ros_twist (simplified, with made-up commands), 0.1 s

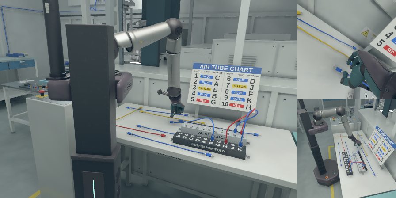R 469 -324 50, 3 8 -100, 92 -39 -1, 14, tips 17 26 106, 17 68 108, 6 44 74, -10 40 66, -21 39 59. Base. Camera -822 -265 554, 95 8 -29, 9 -100 2

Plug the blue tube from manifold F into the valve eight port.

twist: {linear: {x: 0.000, y: 0.000, z: 0.000}, angular: {x: 0.00, y: 0.00, z: 0.00}}
gripper: {position: 0.015}
thumb: {thumb_x: 0.000, thumb_y: 0.000, thumb_z: 0.000}
index: {index_x: 0.000, index_y: 0.000, index_z: 0.000}
middle: {middle_x: 0.000, middle_y: 0.000, middle_z: 0.000}
ring: {ring_x: 0.000, ring_y: 0.000, ring_z: 0.000}
little: {little_x: 0.000, little_y: 0.000, little_z: 0.000}
cmd_vel: {linear: {x: 0.000, y: 0.000}, angular: {z: 0.00}}
